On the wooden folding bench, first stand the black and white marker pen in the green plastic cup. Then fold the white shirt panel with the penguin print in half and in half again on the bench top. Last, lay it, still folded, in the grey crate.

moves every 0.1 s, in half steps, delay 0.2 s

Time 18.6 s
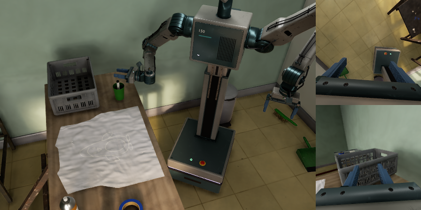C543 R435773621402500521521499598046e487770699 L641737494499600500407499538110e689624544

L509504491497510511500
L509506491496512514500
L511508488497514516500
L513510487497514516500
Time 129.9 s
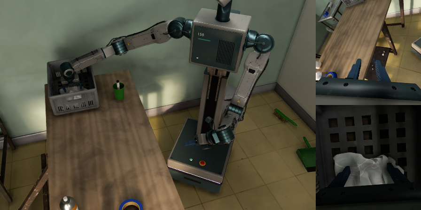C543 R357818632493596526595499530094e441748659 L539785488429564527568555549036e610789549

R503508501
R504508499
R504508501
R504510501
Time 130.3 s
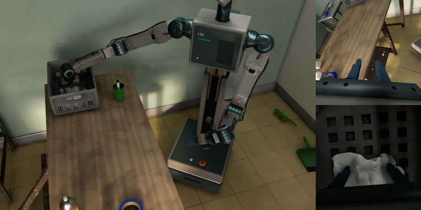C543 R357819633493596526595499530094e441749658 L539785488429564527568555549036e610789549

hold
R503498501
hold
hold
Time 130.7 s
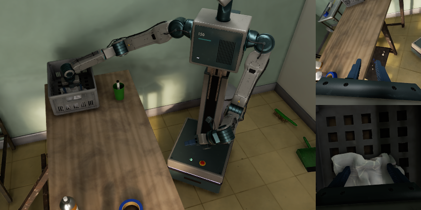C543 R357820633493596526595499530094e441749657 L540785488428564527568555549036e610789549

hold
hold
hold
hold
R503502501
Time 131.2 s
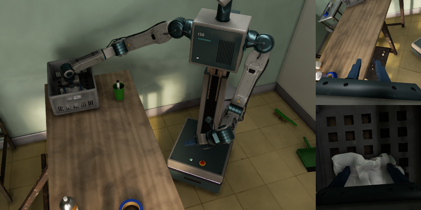C543 R357820632493596526595499530094e441749658 L539785488429564527568555549036e610789549

R503504503498500501500
R502504506
R500504513
R498504520
R496504527
R494504532
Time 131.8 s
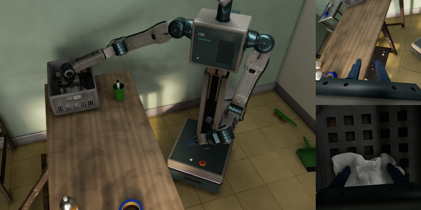C543 R357820633493597525595499530094e441749658 L540785488428564527568555549036e610789549

R494504534
R494504534
R494504534
R492504534
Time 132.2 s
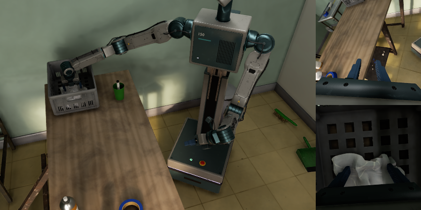C543 R356820638493597525595499530094e441748659 L539785488428564528568555549036e610789549

R492504534
R493504530
R496504527
hold
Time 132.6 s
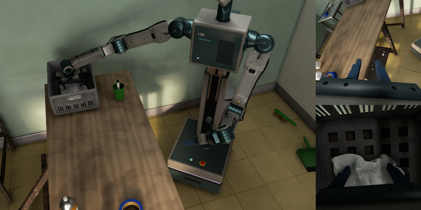C543 R354820643493597525595499530094e440746661 L539785488428564528568555549036e610789549

R502504512
hold
hold
hold
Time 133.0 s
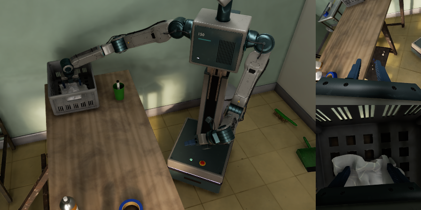C543 R353820645493597525595499530094e440746661 L539785488428564528568555549036e610789549

R503484503
R503464503500500500497
R504444492500500500496
R507436477500500500508
R512448448
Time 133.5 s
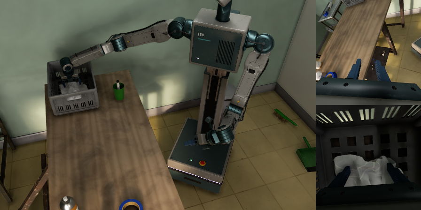C543 R353818645493597525595499530094e440744663 L539785488429564528568555549036e610789549

R514468422
R516488404500500500497
R516498398
R516500398
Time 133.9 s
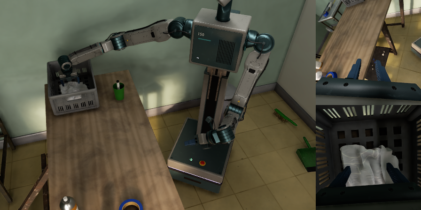C543 R355809635493597525595499530092e439742663 L540785488428564527568555549036e610789549

R516500402
R515514419501500502497
R511528439
R508538466500500500497
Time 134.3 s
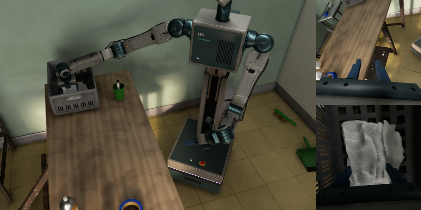C543 R357810617493597525595499530085e440749650 L539785488429564527568555549036e610789549

R504536486
R504524499500500500497
hold
R503498503501500502497
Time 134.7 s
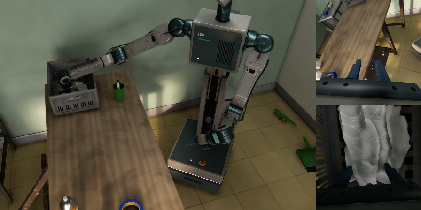C543 R358817611494596525595499530079e441753640 L539785488429564527568555549036e610789549

hold
R503496501500500500497
R503496501
R503496501500500500497
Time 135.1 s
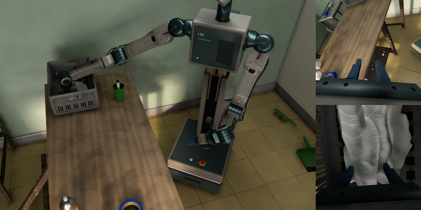C543 R358818611493596526595499530073e442754640 L539785488429564527568555549036e610789549

hold
R503500503500500500497
R503502503
R504506501498500501497
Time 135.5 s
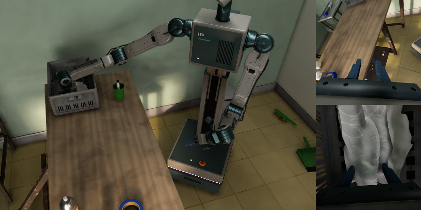C543 R358818611493596526595499530070e441754639 L539785488429564528568555549036e610789549

R504506501
R504508501500500500497
R503508501
R503508501500500500497
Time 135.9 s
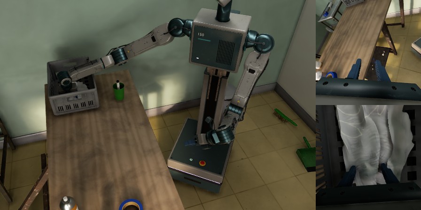C543 R358819611493597525595499530061e442754639 L539785488429564528568555549036e610789549

R503508501
R505508503500500500497
R503498501
R503498501500500500497
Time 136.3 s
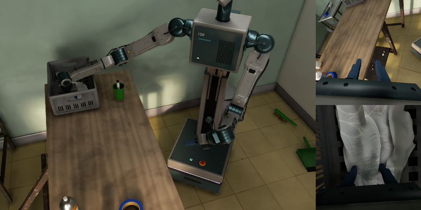C543 R358820611493596525595500530056e442754638 L540785488428564527568555549036e610789549

hold
R505498503500500500497
hold
R505498503499500498497
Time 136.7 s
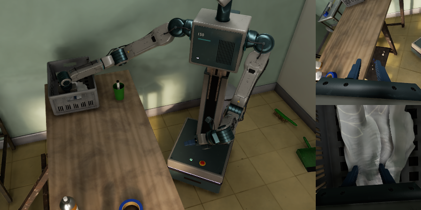C543 R357820611492596525595500530050e442754638 L539785488429564528568555549036e610789549

hold
hold
hold
hold
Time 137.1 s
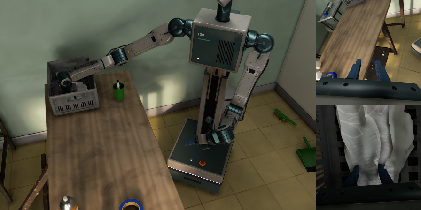C543 R358820611493597525595499530047e442754638 L539785488429564527568555549036e610789549

R505502503501500502500
R505504503501500502510
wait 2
R503504501
R503504501500500500509
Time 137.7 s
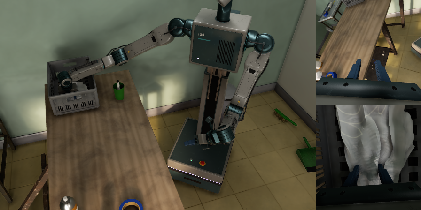C543 R358820611492596525595500530049e442754639 L540785488428564527568555549036e610789549

R504504501
R507504502500500500509
R509506503
R509504503500500500509
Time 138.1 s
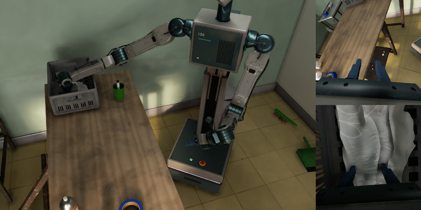C543 R358820611492596525595500530066e442755639 L539785488428564527568555549036e610789549

R510504505
R510504505500500500510
R510504505
R510504505500500500509
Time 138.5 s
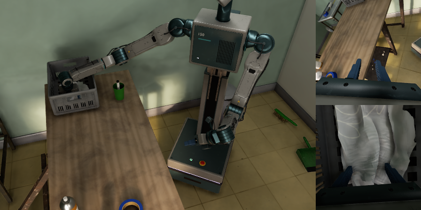C543 R359820611492596525595500530083e442755641 L539785488428564527568555549036e610789549

R510506505
R509504503500500500509
R509504503
R509504503
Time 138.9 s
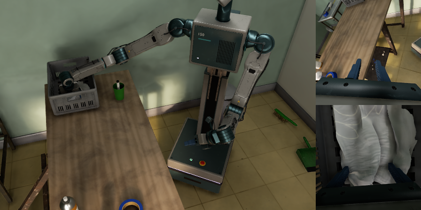C543 R360820612492596525595500530101e442755643 L539785488428564527568555549036e610789549

R510506505
R512506504
hold
hold
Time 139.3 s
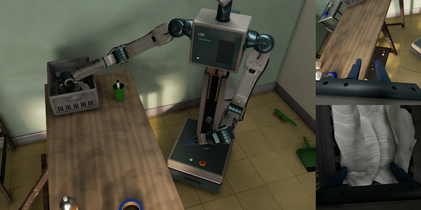C543 R361820612492596525595500530110e443756645 L539785488429564527568555549036e610789549

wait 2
R505498503
R505488503
R503474503
R503458501
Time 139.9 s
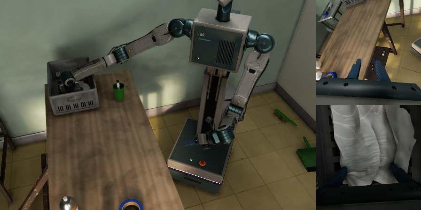C543 R362820612492596525595500530110e443756646 L539785488428564527568555549036e610789549

R503444501
R504438501
R503444501
R503454503
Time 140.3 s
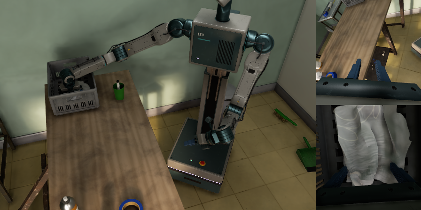C543 R362815612492596525595500530110e442753649 L539785488429564528568555549036e610789549

R503470501
hold
hold
hold
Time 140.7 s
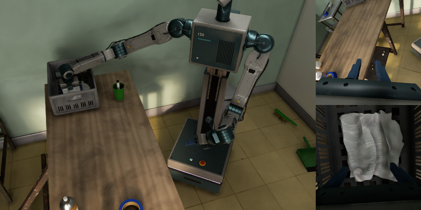C543 R362807612492596525595500530110e440750651 L539785488429564527568555549036e610789549

hold
R503494501 L503494501
R503484501e500490494 L503484501e497486499
R503470501e500474494 L503470501e497470499
R503452501e500458494 L503454501e497454499
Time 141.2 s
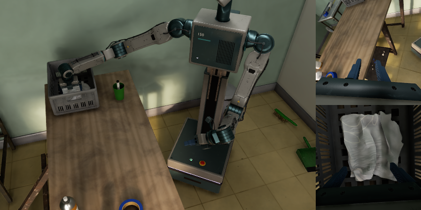C543 R362806612492596525595500530110e440750651 L539785488429564527568555549036e610789549

R505440503e501450496 L504442501e497448497
R505436503e499448496 L504438501e496446495
R505438503e499448496 L503438501e496446495
R503442501e500450494 L503444501e497448499
